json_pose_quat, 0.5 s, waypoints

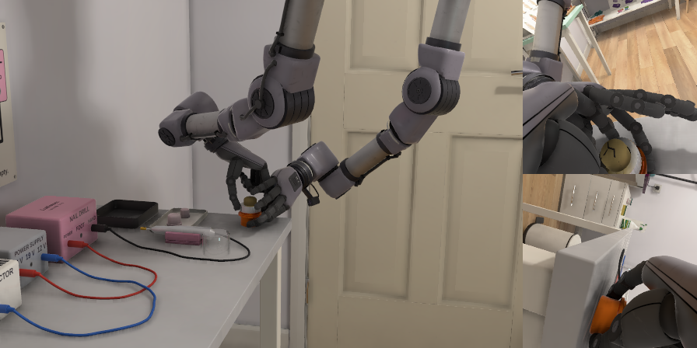R 352 72 18, 55 73 -41, -78 62 4, 68, tips 20 36 125, 24 86 126, 5 153 102, -20 145 97, -43 116 92. L 343 75 45, -17 12 -98, 59 81 0, 24, tips 14 -19 124, 23 -72 126, 5 -43 73, -11 -40 65, -27 -37 58. Base. Camera -679 1114 455, 67 -70 -23, -72 -69 0
{"right": {"position": [0.352, 0.072, 0.018], "rotation": [0.483, -0.357, 0.759, 0.252], "gripper": 0.068, "thumb": [0.020, 0.036, 0.125], "index": [0.024, 0.086, 0.126], "middle": [0.005, 0.153, 0.102], "ring": [-0.020, 0.145, 0.097], "little": [-0.043, 0.116, 0.092]}, "left": {"position": [0.343, 0.075, 0.045], "rotation": [0.101, -0.307, -0.946, -0.031], "gripper": 0.024, "thumb": [0.014, -0.019, 0.124], "index": [0.023, -0.072, 0.126], "middle": [0.005, -0.043, 0.073], "ring": [-0.011, -0.040, 0.065], "little": [-0.027, -0.037, 0.058]}, "base": [0.000, 0.000, 0.000]}

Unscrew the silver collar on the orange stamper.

{"right": {"rotation": [0.481, -0.357, 0.760, 0.252], "gripper": 0.054, "thumb": [0.022, 0.055, 0.119], "index": [0.022, 0.066, 0.124], "middle": [0.005, 0.152, 0.102], "little": [-0.043, 0.117, 0.091]}, "left": {"position": [0.344, 0.078, 0.045], "rotation": [0.103, 0.072, -0.992, 0.006], "gripper": 0.008, "thumb": [0.017, -0.032, 0.122], "index": [0.022, -0.060, 0.123], "middle": [0.005, -0.043, 0.067], "ring": [-0.011, -0.041, 0.059], "little": [-0.027, -0.037, 0.054]}}
